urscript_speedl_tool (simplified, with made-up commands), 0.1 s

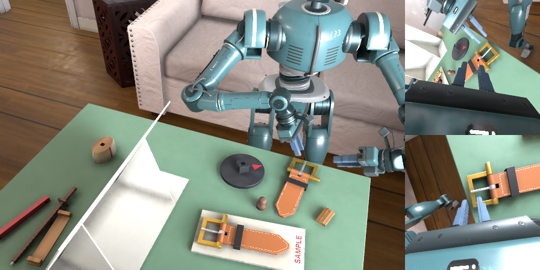R 335 921 932, 40 89 -21, -48 1 -88, 21. L 429 858 817, -77 48 41, 60 76 24, 26. Base. Camera 979, 0 67 74, 100 0 0

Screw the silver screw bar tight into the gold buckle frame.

right: speedl(in_tool([-0.012, -0.006, -0.111, 0.00, 0.00, 0.00]), a=5)
right: rq_move(207)
left: speedl(in_tool([0.000, 0.000, 0.000, 0.00, 0.00, 0.00]), a=5)
left: rq_move(196)
set_base([0.000, 0.000, 0.00])
